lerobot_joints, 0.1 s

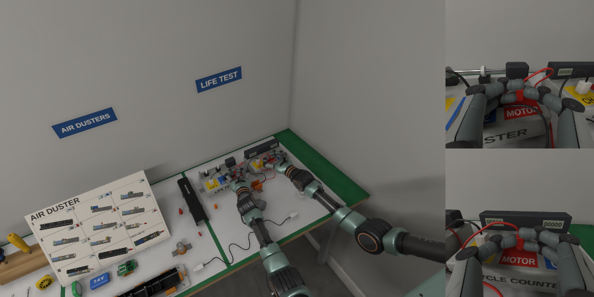R joints 47 -13 49 -18 -12 97, 861 -90 866, 99 11 -9, 12 -99 4, 3, tips 0 -12 129, 12 6 128, -12 12 131. L joints 47 -9 50 22 -14 62, 861 97 865, 97 -22 -10, -22 -97 1, 2, tips 0 13 129, 12 -1 130, -12 -11 130. Torso joints 523. Base. Camera 79 409 1731, 72 -25 -65, -42 -90 -12
{"right_j1.pos": 46.9, "right_j2.pos": -12.7, "right_j3.pos": 48.8, "right_j4.pos": -17.8, "right_j5.pos": -12.0, "right_j6.pos": 96.6, "right_grip.pos": 3, "right_thumb_x.pos": 0.0, "right_thumb_y.pos": -11.6, "right_thumb_z.pos": 129.0, "right_index_x.pos": 11.5, "right_index_y.pos": 6.1, "right_index_z.pos": 128.4, "right_middle_x.pos": -11.5, "right_middle_y.pos": 11.6, "right_middle_z.pos": 130.8, "left_j1.pos": 46.8, "left_j2.pos": -9.3, "left_j3.pos": 49.8, "left_j4.pos": 22.2, "left_j5.pos": -14.5, "left_j6.pos": 62.2, "left_grip.pos": 1, "left_thumb_x.pos": 0.0, "left_thumb_y.pos": 12.7, "left_thumb_z.pos": 129.4, "left_index_x.pos": 11.5, "left_index_y.pos": -1.2, "left_index_z.pos": 129.9, "left_middle_x.pos": -11.5, "left_middle_y.pos": -10.7, "left_middle_z.pos": 130.4, "t1.pos": 523.1, "forward.pos": 0.0, "left.pos": 0.0, "turn_left.pos": 0.0}

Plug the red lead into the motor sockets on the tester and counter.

{"right_j1.pos": 47.7, "right_j2.pos": -12.3, "right_j3.pos": 44.5, "right_j4.pos": -20.0, "right_j5.pos": -10.9, "right_j6.pos": 99.6, "right_grip.pos": 0, "right_thumb_x.pos": 0.0, "right_thumb_y.pos": 0.9, "right_thumb_z.pos": 120.6, "right_index_x.pos": 11.5, "right_index_y.pos": -1.7, "right_index_z.pos": 124.0, "right_middle_x.pos": -11.5, "right_middle_y.pos": 0.2, "right_middle_z.pos": 123.9, "left_j1.pos": 47.5, "left_j2.pos": -9.1, "left_j3.pos": 45.1, "left_j4.pos": 25.9, "left_j5.pos": -12.7, "left_j6.pos": 58.8, "left_grip.pos": 0, "left_thumb_x.pos": 0.0, "left_thumb_y.pos": -0.9, "left_thumb_z.pos": 120.1, "left_index_x.pos": 11.5, "left_index_y.pos": 8.7, "left_index_z.pos": 123.5, "left_middle_x.pos": -11.5, "left_middle_y.pos": 0.4, "left_middle_z.pos": 124.8, "t1.pos": 521.4, "forward.pos": -0.3, "left.pos": 0.2, "turn_left.pos": 0.0}
